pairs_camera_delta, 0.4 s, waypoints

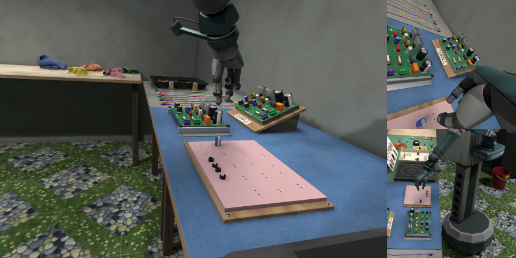R 74 -77 545, -8 93 35, 64 -22 74, 12, tips 15 28 125, 15 66 126, 7 44 74. Base. Camera 1044, 8 -94 -33

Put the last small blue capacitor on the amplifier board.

position x=-10 y=+97 z=+32 rotation rx=+0.1 ry=+0.0 rz=-0.1 grip=+1 thumb thumb_x=+0 thumb_y=+0 thumb_z=+0 index index_x=+0 index_y=+0 index_z=+0 middle middle_x=+0 middle_y=+0 middle_z=+0 | base forward=+0 left=+0 turn_left=+0.0
